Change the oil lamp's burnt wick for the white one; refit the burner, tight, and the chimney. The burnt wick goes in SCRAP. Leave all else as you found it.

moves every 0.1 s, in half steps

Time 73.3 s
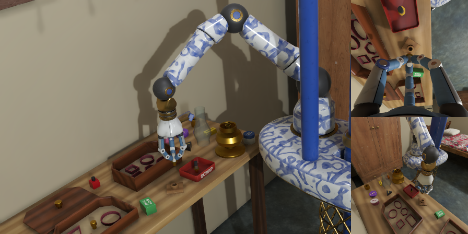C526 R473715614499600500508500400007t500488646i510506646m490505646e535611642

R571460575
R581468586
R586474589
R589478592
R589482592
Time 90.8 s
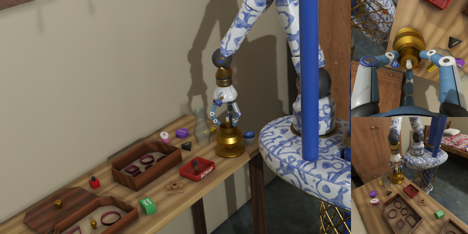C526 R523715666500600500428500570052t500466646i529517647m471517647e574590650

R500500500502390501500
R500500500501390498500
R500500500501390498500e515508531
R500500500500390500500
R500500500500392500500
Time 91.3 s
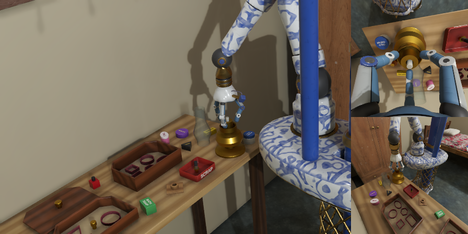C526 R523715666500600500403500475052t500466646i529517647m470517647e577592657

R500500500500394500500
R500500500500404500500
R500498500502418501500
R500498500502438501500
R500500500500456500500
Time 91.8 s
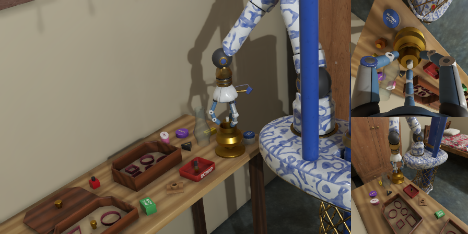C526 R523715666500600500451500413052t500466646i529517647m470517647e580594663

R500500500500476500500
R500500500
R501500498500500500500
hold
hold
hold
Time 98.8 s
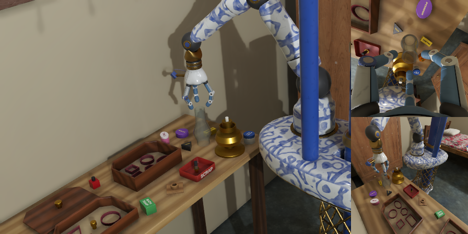C526 R498702685500600500579500561058t500463646i532519646m468519647e558597652

hold
R502510501
R501524502
R499544502
R500556500
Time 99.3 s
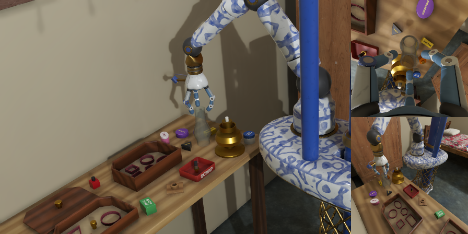C526 R498709686500600500579500561058t500463646i532519646m468519647e556598653

R501550498
R502534501
R502516501
hold
hold
hold
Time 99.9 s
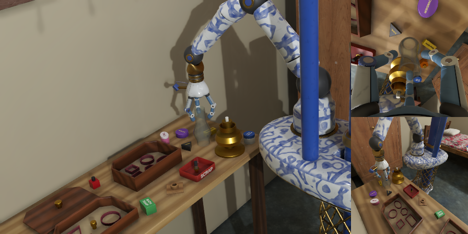C526 R498715685500600500579500561058t500463646i532519646m468519647e553601655

Rt500505500i496498500m504497500
hold
R500500500i496498500m504497500
Rt500504500i496498500m504498500
Rt500504500i496498500m504498500
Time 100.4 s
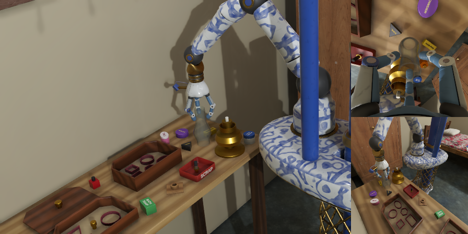C526 R498715685500600500579500561046t500469646i527516646m473516646e553601655

Rt500504500i496498500m504498500
Rt500504500i496498500m504498500
Rt500504500i496497500m504498500
Rt500499500i501500500m501499500
Rt500508497i490494496m511494496
Rt500517493i479487489m521487489
Rt500524489i471483483m528483483
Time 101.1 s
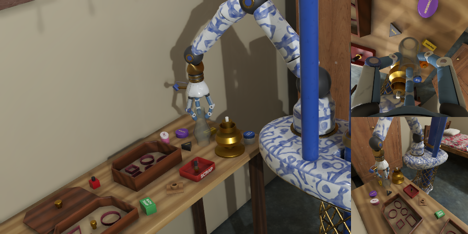C526 R498716685500600500579500561037t500473646i523513646m478513646e553601655

R500492500t500521491i475486487m525485486
R500482500t500520492i477487488m523486487e512494503
R500460500
R500436500
R505412497t500520491i476486487m525485486
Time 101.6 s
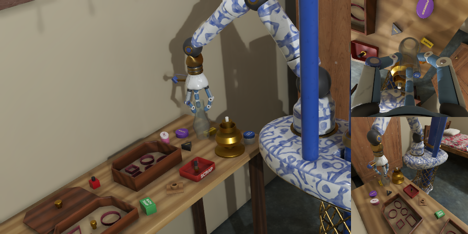C526 R498705685500600500579500561036t500473646i522514646m478513646e557598654

R510394492t500523489i474484484m528484483
R524388481
R537392469m527484483
R555406457i474484485
R570426446
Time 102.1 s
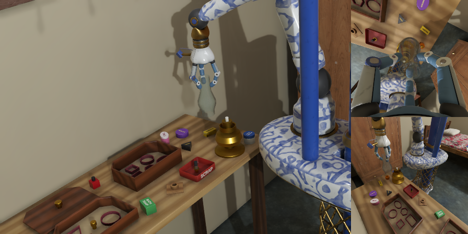C526 R508678678499600501579500561036t500474646i523513646m478513646e572588641

R575450443
R573472445
R557492455
R539504471
R520508487
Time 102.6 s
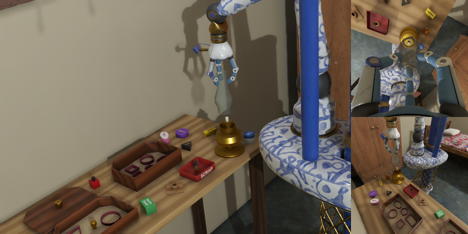C526 R522674666499600501579500561036t500474646i523513646m478513646e588584627

R507504496
hold
hold
R500500500
R501504498
R499512498
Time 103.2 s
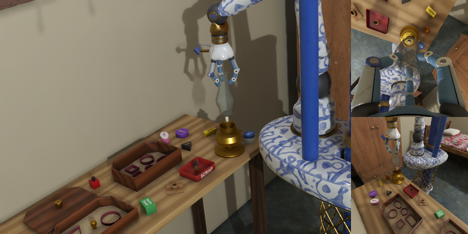C526 R523675666500600500579500561036t500474646i523513646m478513646e588584626

R499528498
R498546499
R500552500m526483484
R500546500
R501536498
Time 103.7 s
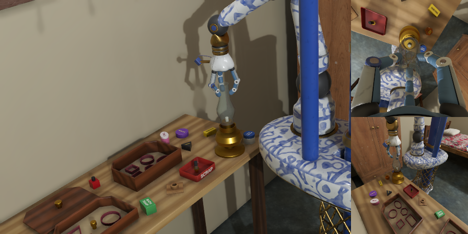C526 R522686666500600500579500561036t500474646i523513646m478513646e584584630

R501528498
R500520500
R500518500
R500516500
hold
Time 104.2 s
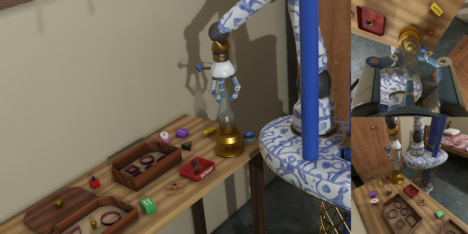C526 R522691666500600500579500561036t500474646i523514645m478513646e582585632

R500506500
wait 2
Rt500511496i486491494m514490494
R500504500t500501500i499500500m501500500
Rt500499500i501500500m499500500
R498502499t500499500i501500500m499501500
R498500499t500498500i501500500m499500500
R500496500t500497500i502501500m498501500
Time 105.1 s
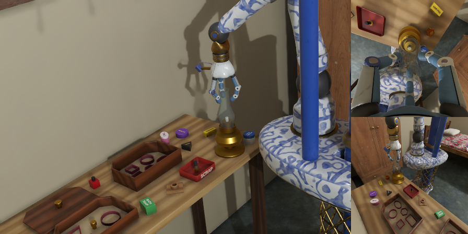C526 R522691666500600500579500561041t500472646i525515646m476515646e582585632

R500486500t500490500i508504500m491504500
R500474500t500486500i513507500m487507500
R502456501t500482500i516509500m484509500
R502444501t500482500i516509500m484509500
R502446499t500484500i514508500m486508500
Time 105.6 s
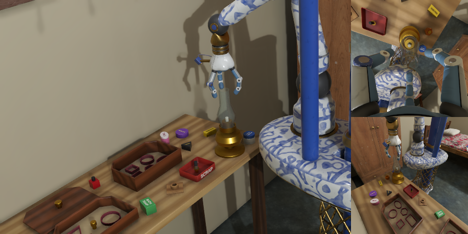C526 R523682666500600500579500561079t500452646i541524646m459524647e586584628

R505454495
R520454489m495503500
R536450483
R546450475
R546454475
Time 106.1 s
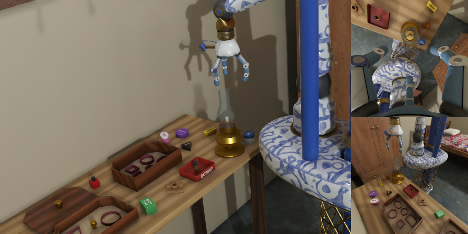C526 R529669662499600501579500561099t500442646i550529646m450529647e595584620

R536468481
R522484487
R510494494
hold
hold
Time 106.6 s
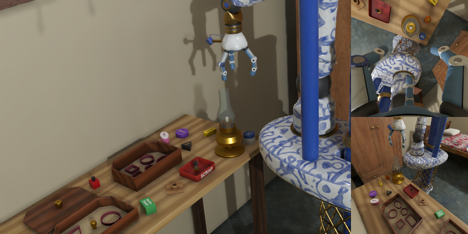C526 R535664659500600500579500561099t500442646i550529646m450529647e601584615

hold
hold
hold
hold
hold
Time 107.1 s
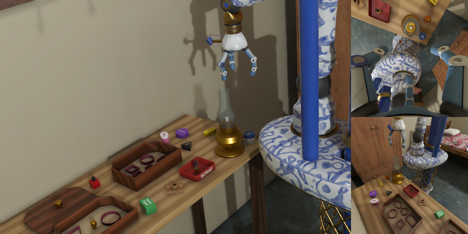C526 R535665659500600500579500561099t500442646i550529646m450529647e601584615

hold
hold
hold
hold
hold
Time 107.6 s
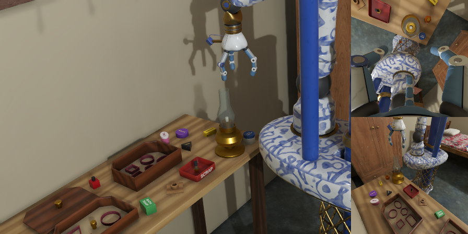C526 R535665659500600500579500561099t500442646i550529646m450529647e601584615

done
